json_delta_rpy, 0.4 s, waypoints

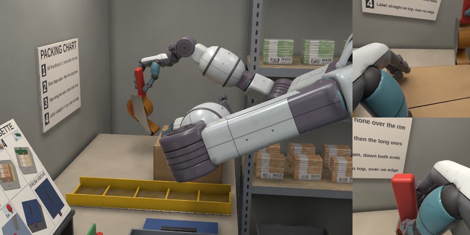R 928 -368 310, 27 33 -90, 95 -22 21, 16, tips 23 36 153, 29 73 154, 5 73 155. L 654 -178 163, 24 -63 -74, -96 -26 -9, 119, tips 22 12 151, 30 -130 153, 6 -129 155. Base. Camera 107 1297 660, 36 -90 -25, -93 -37 1

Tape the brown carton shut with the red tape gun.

{"right": {"position": {"x": -46.2, "y": -48.2, "z": 11.7}, "rotation": {"roll": 6.7, "pitch": -3.8, "yaw": -16.3}, "grip": 0.02, "thumb": {"thumb_x": -1.0, "thumb_y": 26.0, "thumb_z": -9.0}, "index": {"index_x": -0.5, "index_y": -14.4, "index_z": -6.1}, "middle": {"middle_x": 0.7, "middle_y": -10.6, "middle_z": -6.3}}, "left": {"position": {"x": 2.5, "y": 1.0, "z": -7.1}, "rotation": {"roll": 0.5, "pitch": 0.0, "yaw": -0.4}, "grip": 0.98, "thumb": {"thumb_x": -3.9, "thumb_y": -4.5, "thumb_z": -0.1}, "index": {"index_x": 0.1, "index_y": -0.1, "index_z": 0.0}, "middle": {"middle_x": -2.2, "middle_y": -1.7, "middle_z": 0.1}}, "base": {"forward": -0.1, "left": 0.2, "turn_left": 0.0}}
